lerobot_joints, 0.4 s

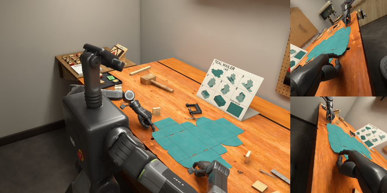R joints 45 65 -67 108 96 -36 -33, 402 -197 -2, 1 20 -98, 51 84 18, 0, tips 32 78 95, 30 113 120, 6 40 64, -9 38 59, -22 37 55. L joints 27 67 -42 97 109 -50 -56, 409 291 -3, 1 -19 -98, -48 86 -17, 0, tips 33 -78 94, 30 -115 119, 6 -40 64, -10 -38 58, -22 -38 54. Torso joints 346. Base. Camera -318 -867 934, 47 75 -46, 85 -53 0
{"right_j1.pos": 45.3, "right_j2.pos": 65.2, "right_j3.pos": -67.3, "right_j4.pos": 108.2, "right_j5.pos": 95.6, "right_j6.pos": -35.9, "right_j7.pos": -32.8, "right_grip.pos": 0, "right_thumb_x.pos": 32.3, "right_thumb_y.pos": 78.2, "right_thumb_z.pos": 94.8, "right_index_x.pos": 29.6, "right_index_y.pos": 112.6, "right_index_z.pos": 119.7, "right_middle_x.pos": 5.6, "right_middle_y.pos": 39.9, "right_middle_z.pos": 64.1, "right_ring_x.pos": -9.4, "right_ring_y.pos": 37.8, "right_ring_z.pos": 58.6, "right_little_x.pos": -22.0, "right_little_y.pos": 37.4, "right_little_z.pos": 55.0, "left_j1.pos": 27.3, "left_j2.pos": 67.3, "left_j3.pos": -42.1, "left_j4.pos": 97.1, "left_j5.pos": 109.4, "left_j6.pos": -50.5, "left_j7.pos": -55.8, "left_grip.pos": 0, "left_thumb_x.pos": 33.1, "left_thumb_y.pos": -78.1, "left_thumb_z.pos": 94.5, "left_index_x.pos": 29.8, "left_index_y.pos": -115.4, "left_index_z.pos": 118.9, "left_middle_x.pos": 5.5, "left_middle_y.pos": -40.0, "left_middle_z.pos": 63.7, "left_ring_x.pos": -9.8, "left_ring_y.pos": -38.0, "left_ring_z.pos": 58.3, "left_little_x.pos": -22.1, "left_little_y.pos": -37.6, "left_little_z.pos": 54.3, "t1.pos": 345.9, "forward.pos": 0.0, "left.pos": 0.0, "turn_left.pos": 0.0}

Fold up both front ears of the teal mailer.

{"right_j1.pos": 45.3, "right_j2.pos": 64.4, "right_j3.pos": -67.6, "right_j4.pos": 108.0, "right_j5.pos": 94.4, "right_j6.pos": -35.7, "right_j7.pos": -31.8, "right_grip.pos": 0, "right_thumb_x.pos": 32.2, "right_thumb_y.pos": 78.1, "right_thumb_z.pos": 94.8, "right_index_x.pos": 29.1, "right_index_y.pos": 110.1, "right_index_z.pos": 121.5, "right_middle_x.pos": 5.5, "right_middle_y.pos": 40.0, "right_middle_z.pos": 64.5, "right_ring_x.pos": -9.4, "right_ring_y.pos": 37.8, "right_ring_z.pos": 58.5, "right_little_x.pos": -21.7, "right_little_y.pos": 36.7, "right_little_z.pos": 55.6, "left_j1.pos": 28.1, "left_j2.pos": 66.5, "left_j3.pos": -42.5, "left_j4.pos": 97.1, "left_j5.pos": 108.2, "left_j6.pos": -50.7, "left_j7.pos": -54.7, "left_grip.pos": 0, "left_thumb_x.pos": 33.3, "left_thumb_y.pos": -78.9, "left_thumb_z.pos": 94.3, "left_index_x.pos": 29.2, "left_index_y.pos": -111.3, "left_index_z.pos": 120.5, "left_middle_x.pos": 5.5, "left_middle_y.pos": -40.1, "left_middle_z.pos": 63.6, "left_ring_x.pos": -9.8, "left_ring_y.pos": -37.3, "left_ring_z.pos": 59.0, "left_little_x.pos": -21.9, "left_little_y.pos": -37.4, "left_little_z.pos": 54.2, "t1.pos": 345.9, "forward.pos": 0.0, "left.pos": 0.2, "turn_left.pos": 0.0}
